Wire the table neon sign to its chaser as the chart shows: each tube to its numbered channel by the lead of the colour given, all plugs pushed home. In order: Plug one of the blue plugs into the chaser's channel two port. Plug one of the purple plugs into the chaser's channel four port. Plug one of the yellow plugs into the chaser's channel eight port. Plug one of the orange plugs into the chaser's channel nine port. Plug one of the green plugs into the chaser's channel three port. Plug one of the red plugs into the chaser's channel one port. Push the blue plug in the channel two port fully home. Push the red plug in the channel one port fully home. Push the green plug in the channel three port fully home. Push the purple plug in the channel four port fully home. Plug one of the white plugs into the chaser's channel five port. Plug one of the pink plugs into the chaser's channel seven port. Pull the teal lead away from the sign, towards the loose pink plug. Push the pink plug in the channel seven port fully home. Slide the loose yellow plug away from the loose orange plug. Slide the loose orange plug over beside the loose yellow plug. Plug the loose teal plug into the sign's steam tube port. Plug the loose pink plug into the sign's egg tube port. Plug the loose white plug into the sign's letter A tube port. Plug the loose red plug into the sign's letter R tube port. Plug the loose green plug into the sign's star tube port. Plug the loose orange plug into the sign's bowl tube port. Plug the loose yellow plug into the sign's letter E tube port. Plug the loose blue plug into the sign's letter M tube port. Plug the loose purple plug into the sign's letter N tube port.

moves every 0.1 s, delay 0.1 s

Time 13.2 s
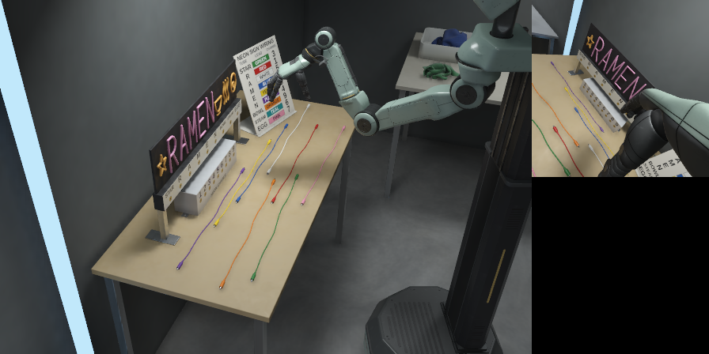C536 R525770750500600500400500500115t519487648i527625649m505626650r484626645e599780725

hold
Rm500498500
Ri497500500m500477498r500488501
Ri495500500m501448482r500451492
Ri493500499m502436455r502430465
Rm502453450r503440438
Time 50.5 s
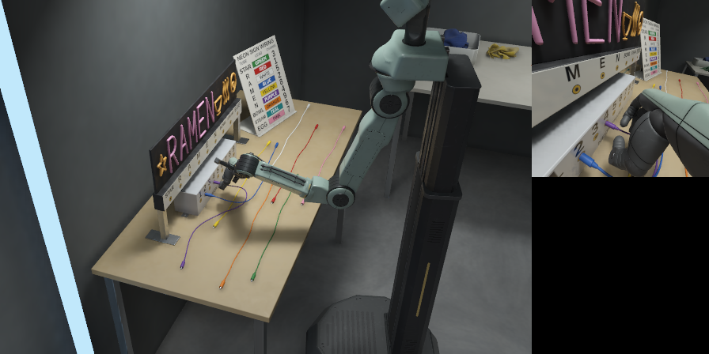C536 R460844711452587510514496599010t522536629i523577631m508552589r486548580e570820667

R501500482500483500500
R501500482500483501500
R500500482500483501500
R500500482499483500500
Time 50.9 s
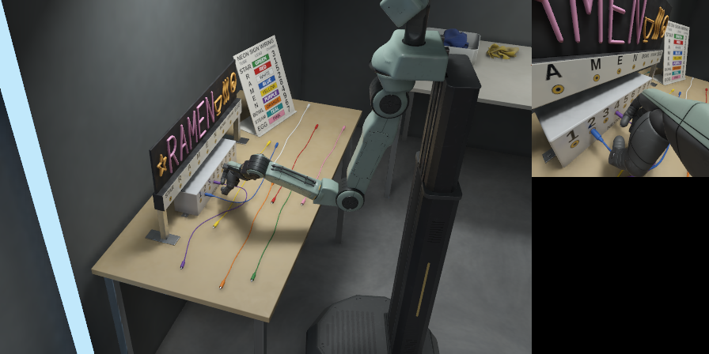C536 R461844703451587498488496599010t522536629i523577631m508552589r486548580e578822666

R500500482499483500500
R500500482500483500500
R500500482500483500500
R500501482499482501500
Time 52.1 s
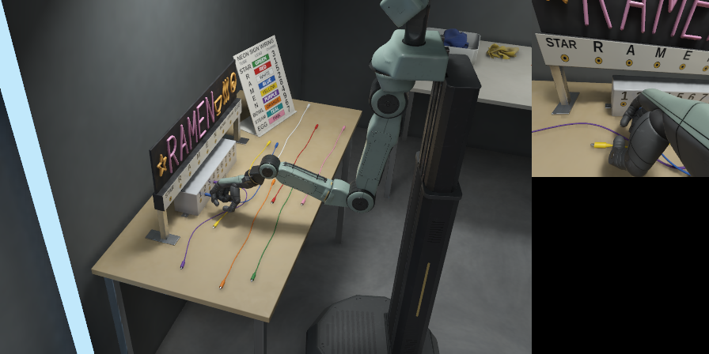C536 R460853681466587466425496565010t522536629i523577631m508552589r486548580e587824666

R498509496
R499504498
hold
hold
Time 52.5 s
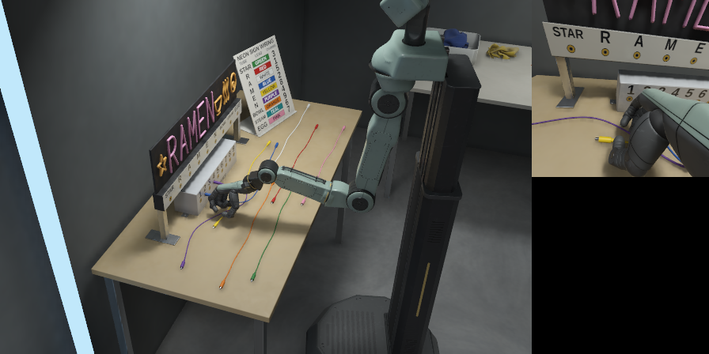C536 R459857679467587465423496563010t522536629i523577631m508552589r486548580e587824666

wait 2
R498502498
R497504495
R495507492
R494509491
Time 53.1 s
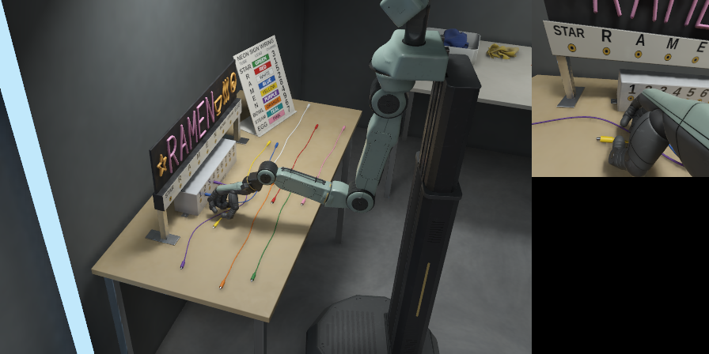C536 R458858678467587465423496563010t522536629i523577631m508552589r486548580e587824666

R494510491
R495511493499500501500
R497510497
R499509499
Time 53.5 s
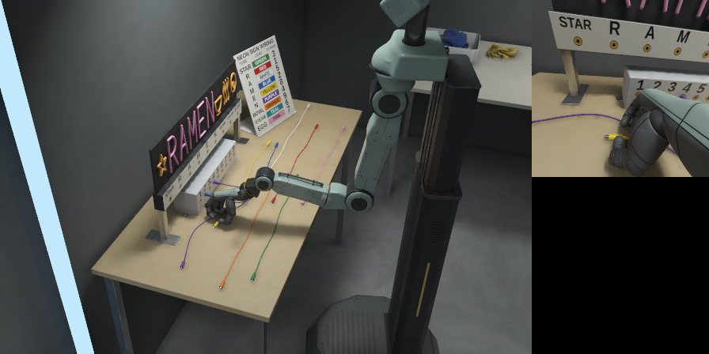C536 R456862674467587464423496563010t522536629i523577631m508552589r486548580e586824666

R500506499
R500504499
hold
hold
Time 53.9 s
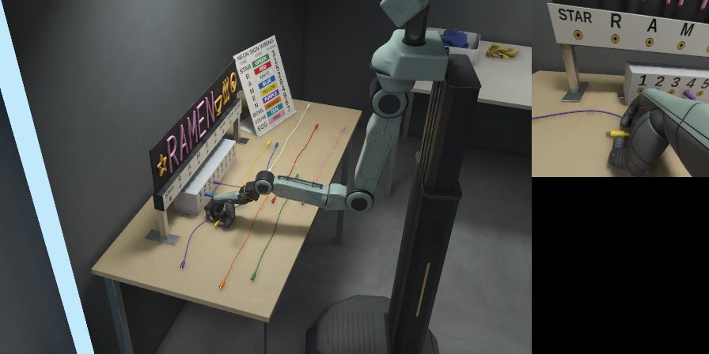C536 R455865674466587464423496563010t522536629i523577631m508552589r486548580e586824666

Ri500498500
Rt500504500i501495500
Ri501495500
Ri501495500
Ri500495500
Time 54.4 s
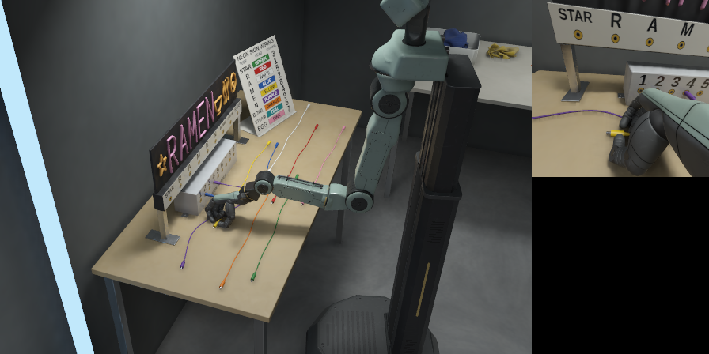C536 R455865674466587464423496563004t523539628i524573631m508552589r486548580e586824666

Rt499501500i500495500
Rt499501500i500495500
Rt500503500i501495500
Rt500501500i501498499
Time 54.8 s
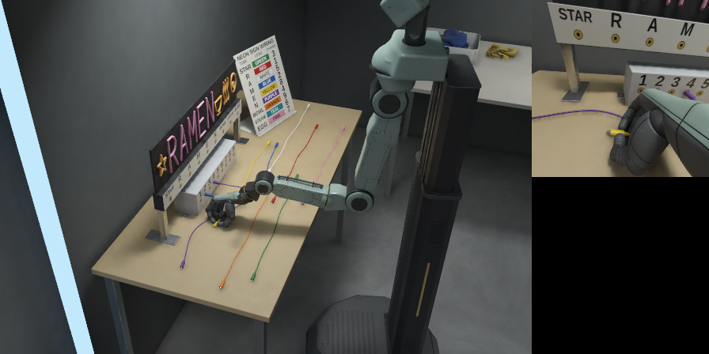C536 R455865674466587464423496563001t523540629i524568631m508552589r486548580e586824666

Rt500504498i501495497m500500498r500501498
Rt500508497i501493496m500500496r500500496
R500501500t500508497i501492496
Rm500500496r500500496
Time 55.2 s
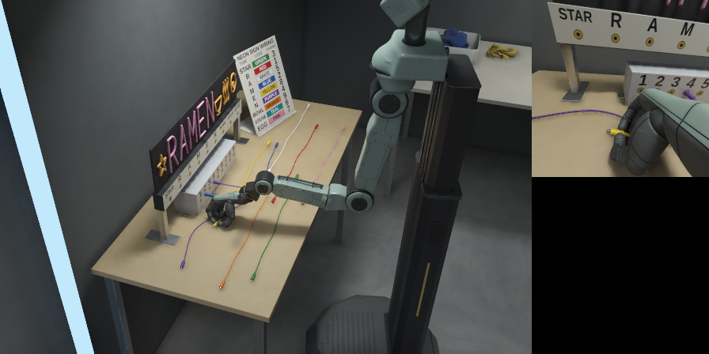C536 R455865674466587464423496563000t523541629i525566630m508553586r486549577e586824666

Rm500500496r500500497
Rm500500496r500500497
Rm500500496r500501497
hold
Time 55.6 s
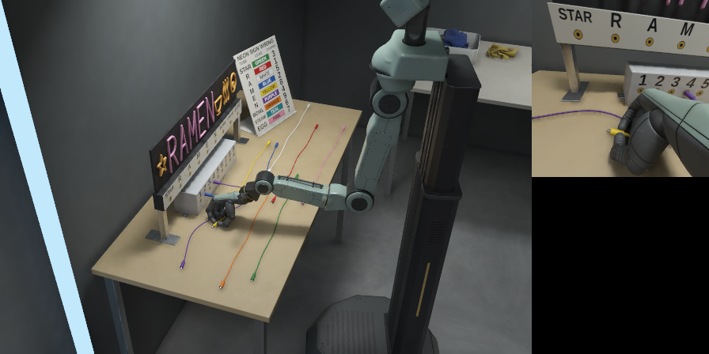C536 R455865674466587464423496563000t523542629i525566631m508553582r486548573e586824666

Rt500508496m500500496r500501497
hold
R500498500m500501497r500501497
R500495500
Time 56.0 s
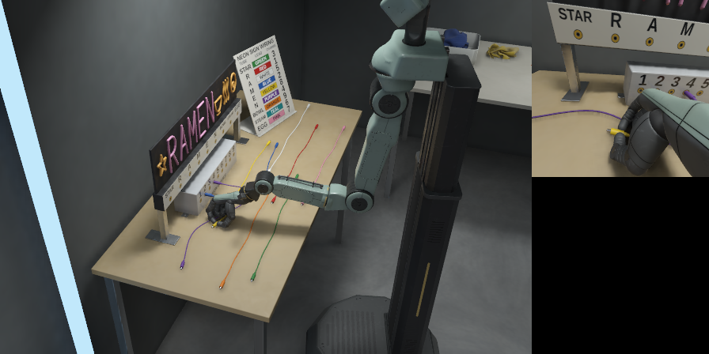C536 R456865674466587464423496563000t523542628i525566631m508553577r486550570e586824666

R499488497t500505498i501494498r500501498
R499482492t500504499i501496499r500501499
R499475483500500501500i501496498m500500501r500501501
R499470474500500502500m500500502r500500502
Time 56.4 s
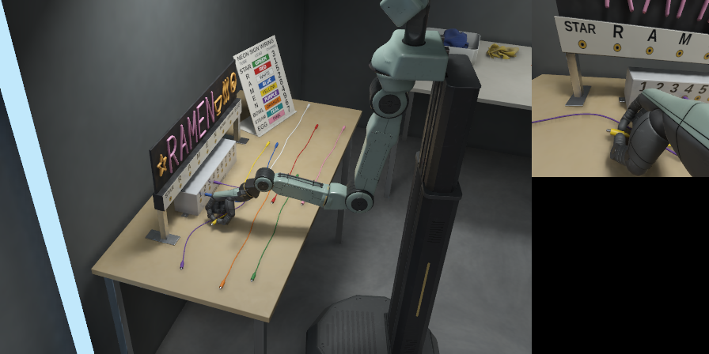C536 R455859671466587464423496564000t523541629i525566631m508554576r486551568e586824666

R500467467500500502500t500504498
R500466463500500502500t500505497i501495497
R499465461500500503500t500506497m500500499r500500499
R498464461500500503500t500507497i501494497
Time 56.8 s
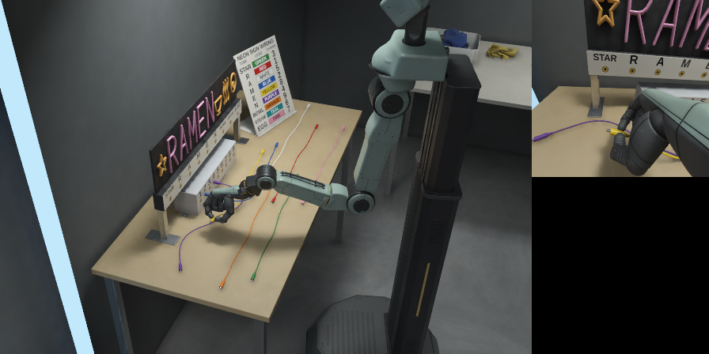C536 R455844656462586465424493564000t523542629i525566631m508554578r486551569e585824664

R498464462500500503500i501493496m500500498r500501498
R499465461500499503500t500508497i501492496
R500465460499499502500
R499464461499500502500t501508496
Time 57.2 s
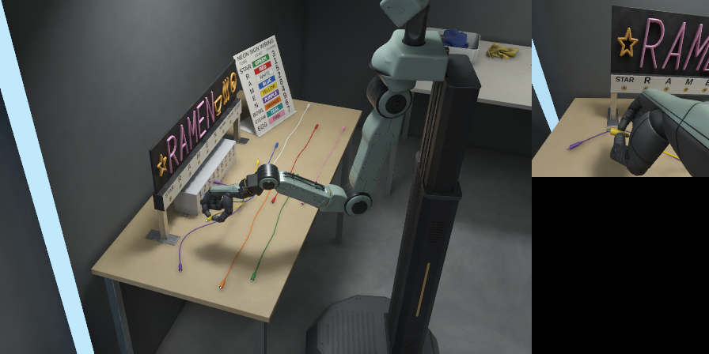C536 R455828639458584465424489564000t523542629i525566631m508554576r486552567e581823660

R499465461500500503500
R499464462500500503500
R500463463500500502500
R502461465500500502500
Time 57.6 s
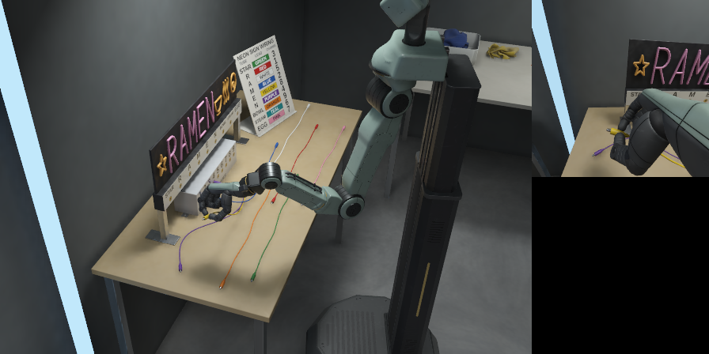C536 R454812622454582465425486565000t523542629i525566631m508554576r486552567e573821654

R503459469500500503500
R504457471500499503500
R505455472500499503500
R506455473499500503500t500507497i501493496
